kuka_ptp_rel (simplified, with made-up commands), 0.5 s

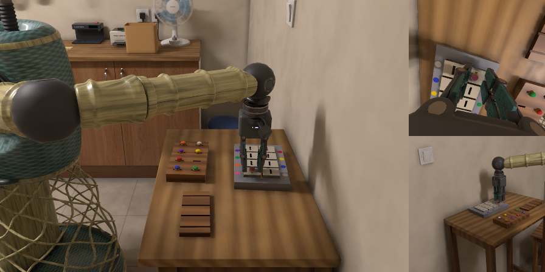R joints 105 25 77 84 104 85 -49, 831 -23 68, 0 0 -100, -96 -29 0, 30. Torso joints 504. Camera 1008 -863 571, -31 84 -45, 94 35 0

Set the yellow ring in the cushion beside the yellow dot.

PTP_REL {A1 0.25, A2 1.37, A3 2.92, A4 8.01, A5 -0.47, A6 1.65, A7 -18.97}
